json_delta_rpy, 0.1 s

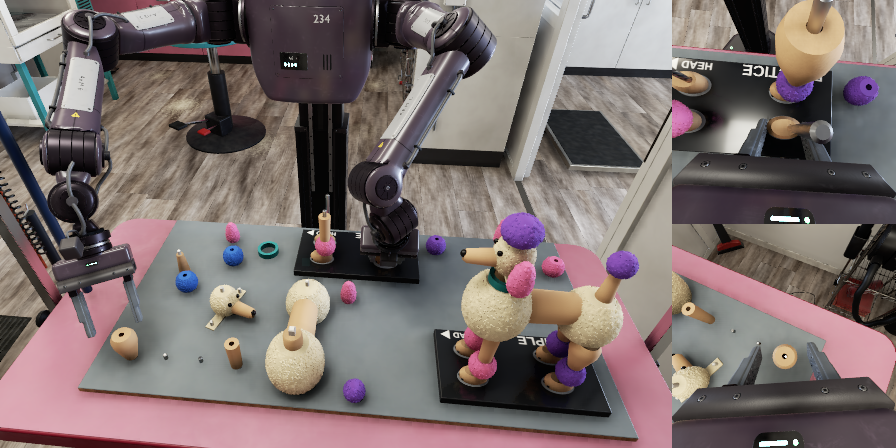R 726 -258 111, 46 26 -85, 50 -87 0, 62. L 464 201 48, -48 0 -88, 1 100 0, 46. Base. Camera 1154 152 703, -77 -7 -63, -9 100 0

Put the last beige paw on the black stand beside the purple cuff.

{"left": {"grip": 0.54}}
